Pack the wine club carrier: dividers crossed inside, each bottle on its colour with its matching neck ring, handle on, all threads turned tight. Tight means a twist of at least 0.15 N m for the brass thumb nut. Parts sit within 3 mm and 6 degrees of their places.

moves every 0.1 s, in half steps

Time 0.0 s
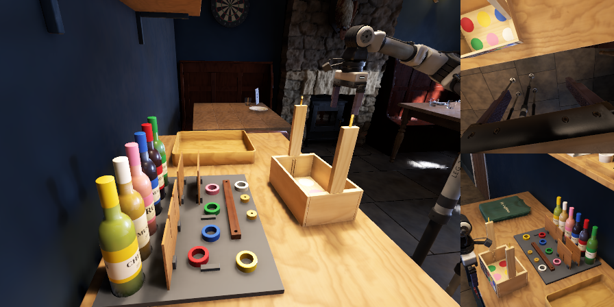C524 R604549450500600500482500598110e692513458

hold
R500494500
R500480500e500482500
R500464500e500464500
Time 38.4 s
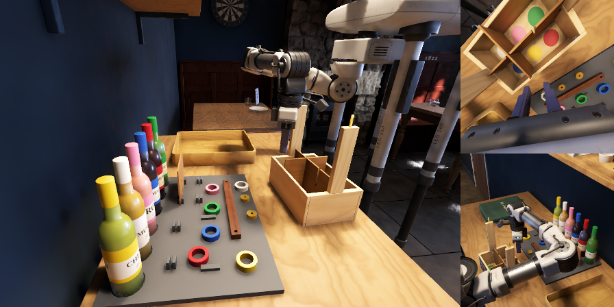C524 R542569404500600500469500405026e527511494

R413502488501538502500e501496502
R414504490501540502500e499502498
R412504491498540501500e499504496
R413504493498538501500e498506494
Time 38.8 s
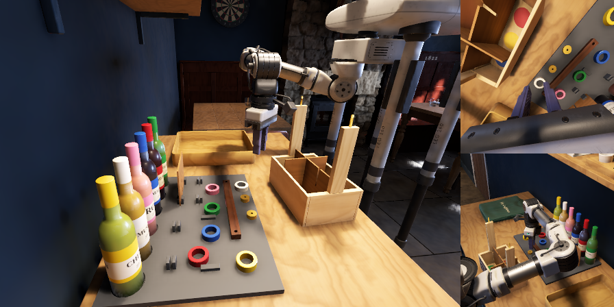C524 R523569402500600500443500418026e527511493

R411504493500538500500e498504488
R413506495501540502500e498504482
R413506495501540502500e497506480
R413504495499538503500e496508478
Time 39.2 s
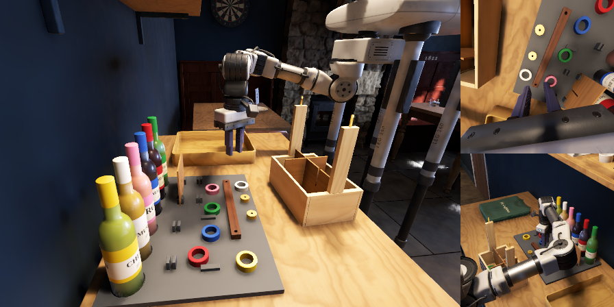C524 R507570401500600501425500434026e526512490

R411502495498538501500e497508473
R411502493500540500500e499510466
R411504493500540500500e499512460
R411502493499538503500e499512456
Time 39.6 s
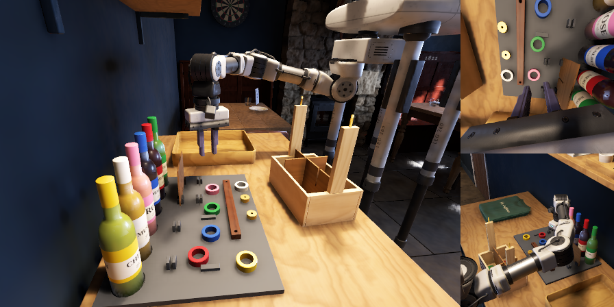C524 R486571400501600500408501462026e525515483

R411502495499538503500e502510451
R420502495501536502500
R430500495501530502500
R449500495501522502500
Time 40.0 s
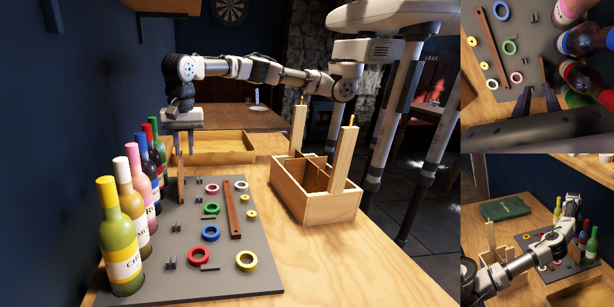C524 R470572399500600501401501485026e526517471

R467500497498514501500
R484500497
hold
R500500500501500502500
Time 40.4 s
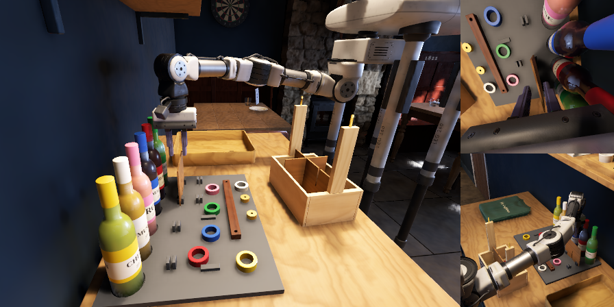C524 R467572399501600500401501489026e527519467

hold
R500500500
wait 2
R502512499
R501528497500498500500
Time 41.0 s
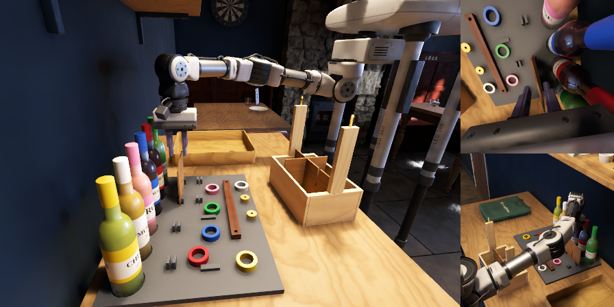C524 R467572399500600500401500489026e526519467

R501544497
R501548497
R500540500e496516501
R498526501e497508499
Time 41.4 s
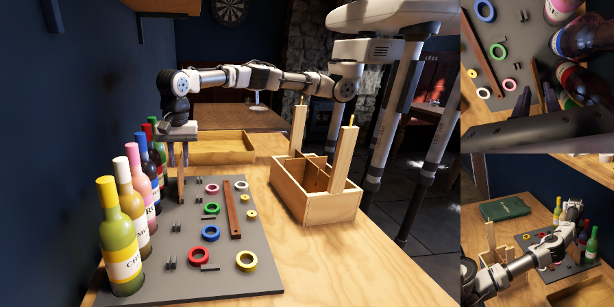C524 R468581398500600500401500488026e526523468

R500512500e501500502
hold
hold
R500498500499500498474
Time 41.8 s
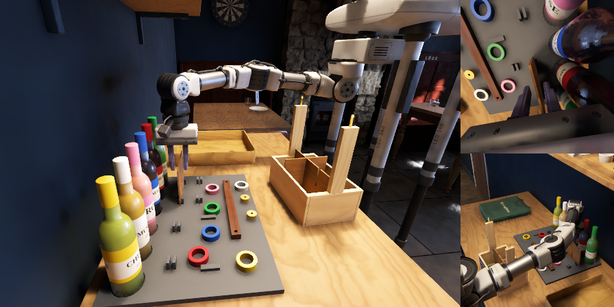C524 R468583398500600500401500488026e526523468

hold
R500500500500500500500
hold
hold
